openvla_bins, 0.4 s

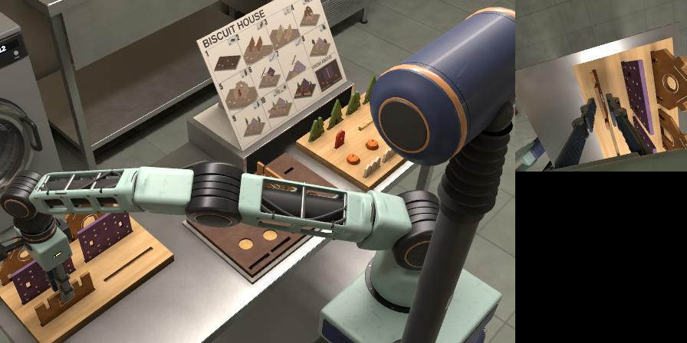R -405 239 1329, 1 71 71, -71 -50 51, 26. Base. Camera 1196, 0 -71 -70

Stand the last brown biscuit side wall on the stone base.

128 130 130 128 128 128 48 128 128 128
